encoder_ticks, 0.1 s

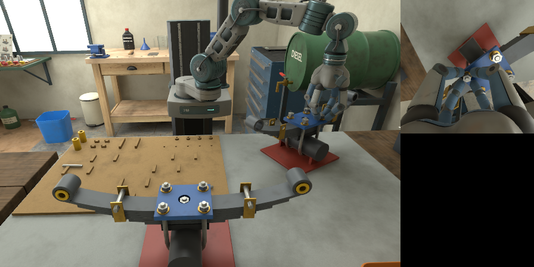R joints -30 -22 32 74 0 75 -162, 486 438 165, 0 0 -100, -84 -55 0, 24, tips 0 -22 157, 22 0 157, 0 22 157, -21 0 157. Torso joints 591. Base. Camera 1216 36 487, -89 1 -46, 2 100 -2
1709,1801,2407,2886,2047,2899,210,24,0,-22,157,22,0,157,0,22,157,-21,0,157,591,0,0,2048

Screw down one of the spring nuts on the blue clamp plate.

1706,1805,2408,2886,2047,2898,237,16,0,-17,157,18,0,157,0,18,157,-16,0,157,591,0,0,2048
